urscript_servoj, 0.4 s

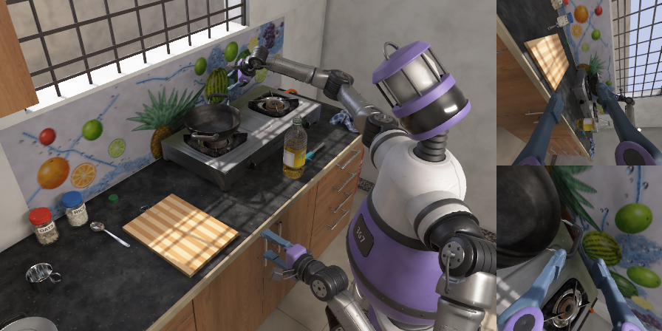R joints 92 87 -76 69 -119 65 -22, 474 -818 316, 47 -54 -70, -7 -81 58, 45. L joints 24 38 -44 131 -145 35 -78, 440 23 217, 56 -81 -17, 10 -14 98, 57. Torso joints 281. Camera 580 786 1049, -9 -80 -59, -99 11 0
servoj([1.6028, 1.5173, -1.3341, 1.2048, -2.0740, 1.1313, -0.3777]) # right
rq_move(140) # right
servoj([0.4155, 0.6548, -0.7629, 2.2818, -2.5283, 0.6033, -1.3617]) # left
rq_move(110) # left
set_torso([0.281])

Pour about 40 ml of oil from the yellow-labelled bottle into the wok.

servoj([1.6028, 1.7472, -1.3385, 1.3198, -1.6320, 1.0645, -0.6822]) # right
rq_move(83) # right
servoj([0.2340, 0.9886, -0.6053, 2.3723, -2.4223, 0.3833, -1.3384]) # left
rq_move(102) # left
set_torso([0.275])
